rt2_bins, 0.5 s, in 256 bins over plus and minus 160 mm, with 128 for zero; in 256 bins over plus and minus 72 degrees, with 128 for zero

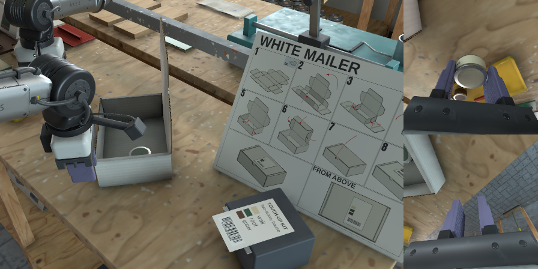R 392 -262 133, -2 8 -100, 27 -96 -8, 24. L 195 27 113, 0 0 -100, -96 -27 0, 47. Base. Camera 660 -738 604, -11 78 -62, 99 13 0

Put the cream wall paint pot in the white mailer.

0 128 128 128 128 128 128 189 236 93 129 128 128 128 142 128 128 128
